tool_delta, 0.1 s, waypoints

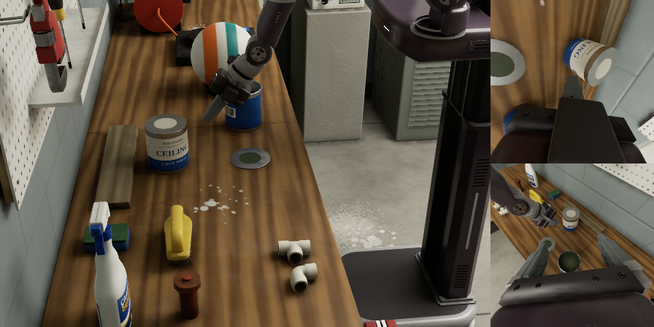R 5 563 1775, -57 57 -59, -80 -23 55, 94. L -110 795 1539, -59 81 1, -81 -59 1, 0. Camera 1795, -1 52 85, 100 2 0

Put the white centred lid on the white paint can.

R500501501500500500500 L493427501506500500500
